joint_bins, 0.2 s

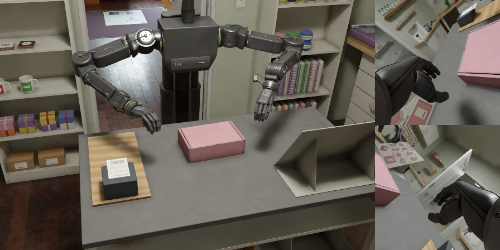R joints 47 76 -64 111 128 -2 -62, 552 -248 158, 58 31 -75, 54 54 64, 27, tips 13 20 104, 18 59 105, 4 60 106, -11 60 102, -23 62 92. L joints 81 63 -84 110 79 -42 10, 546 192 164, 13 -12 -98, -76 62 -18, 44, tips 13 -11 104, 18 -67 105, 4 -67 105, -11 -68 102, -23 -70 92. Torso joints 751. Base. Camera 1842 -432 975, -83 20 -52, 23 97 1

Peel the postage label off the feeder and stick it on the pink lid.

55 123 200 128 114 151 137 87 128 128 128 128 128 128 128 128 128 128 128 128 128 128 128 128 128 128 128 128 128 128 139 128 128 128 128 128 128 128 128 128 128 128 128 128 128 128 128 128 128 128
